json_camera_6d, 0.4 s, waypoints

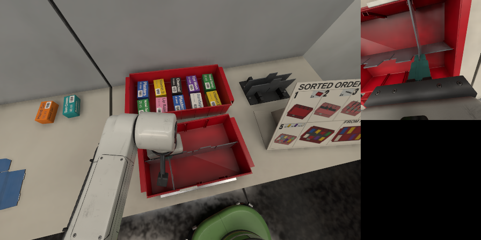R -43 118 489, 0 43 90, -98 19 -9, 2. Base. Head -24 65. Camera 1413, 0 -43 -90
{"arm": {"position": [-0.043, 0.118, 0.489], "rotation": [0.205, 0.885, -0.419, -0.979, 0.187, -0.086], "gripper": 0.002}, "base": [0.000, 0.000, 0.000], "head": [-0.421, 1.130]}

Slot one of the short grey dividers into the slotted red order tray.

{"arm": {"position": [-0.043, 0.129, 0.511], "rotation": [0.205, 0.885, -0.419, -0.979, 0.186, -0.085], "gripper": 0.000}, "base": [0.000, 0.000, 0.000], "head": [-0.421, 1.129]}
